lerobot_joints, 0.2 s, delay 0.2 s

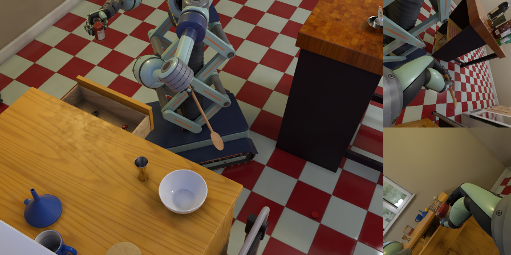R joints 7 39 -33 130 -131 16 -104, 425 -12 929, 0 100 -1, 100 0 5, 36, tips 15 21 124, 21 72 125, 3 72 125, -12 72 122. L joints 93 67 -134 136 -78 98 155, 119 375 834, -52 80 -29, 62 59 52, 0, tips 21 -48 122, 23 -67 128, 4 -54 124, -10 -43 56. Torso joints 326. Camera 441 1560 2081, -17 -62 -77, -96 27 0
{"right_j1.pos": 6.9, "right_j2.pos": 38.8, "right_j3.pos": -33.5, "right_j4.pos": 129.6, "right_j5.pos": -130.6, "right_j6.pos": 16.2, "right_j7.pos": -104.1, "right_grip.pos": 38, "right_thumb_x.pos": 14.7, "right_thumb_y.pos": 20.8, "right_thumb_z.pos": 124.2, "right_index_x.pos": 20.7, "right_index_y.pos": 71.9, "right_index_z.pos": 124.9, "right_middle_x.pos": 3.5, "right_middle_y.pos": 71.7, "right_middle_z.pos": 125.4, "right_ring_x.pos": -12.5, "right_ring_y.pos": 71.7, "right_ring_z.pos": 121.7, "left_j1.pos": 92.6, "left_j2.pos": 67.4, "left_j3.pos": -134.2, "left_j4.pos": 136.2, "left_j5.pos": -77.7, "left_j6.pos": 98.0, "left_j7.pos": 154.5, "left_grip.pos": 0, "left_thumb_x.pos": 21.0, "left_thumb_y.pos": -47.7, "left_thumb_z.pos": 121.8, "left_index_x.pos": 22.6, "left_index_y.pos": -67.2, "left_index_z.pos": 128.4, "left_middle_x.pos": 4.0, "left_middle_y.pos": -54.3, "left_middle_z.pos": 123.9, "left_ring_x.pos": -10.1, "left_ring_y.pos": -43.3, "left_ring_z.pos": 55.5, "t1.pos": 325.5}

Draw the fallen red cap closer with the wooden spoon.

{"right_j1.pos": 6.9, "right_j2.pos": 38.8, "right_j3.pos": -33.6, "right_j4.pos": 129.6, "right_j5.pos": -130.5, "right_j6.pos": 16.0, "right_j7.pos": -104.2, "right_grip.pos": 22, "right_thumb_x.pos": 14.6, "right_thumb_y.pos": 43.7, "right_thumb_z.pos": 118.2, "right_index_x.pos": 20.6, "right_index_y.pos": 61.1, "right_index_z.pos": 122.4, "right_middle_x.pos": 3.9, "right_middle_y.pos": 64.0, "right_middle_z.pos": 123.0, "right_ring_x.pos": -12.1, "right_ring_y.pos": 67.8, "right_ring_z.pos": 120.6, "left_j1.pos": 75.0, "left_j2.pos": 72.7, "left_j3.pos": -128.7, "left_j4.pos": 138.1, "left_j5.pos": -90.7, "left_j6.pos": 95.7, "left_j7.pos": 149.3, "left_grip.pos": 0, "left_thumb_x.pos": 22.5, "left_thumb_y.pos": -58.7, "left_thumb_z.pos": 116.4, "left_index_x.pos": 21.1, "left_index_y.pos": -54.5, "left_index_z.pos": 125.8, "left_middle_x.pos": 4.1, "left_middle_y.pos": -54.9, "left_middle_z.pos": 124.3, "left_ring_x.pos": -10.1, "left_ring_y.pos": -42.9, "left_ring_z.pos": 55.9, "t1.pos": 326.5}
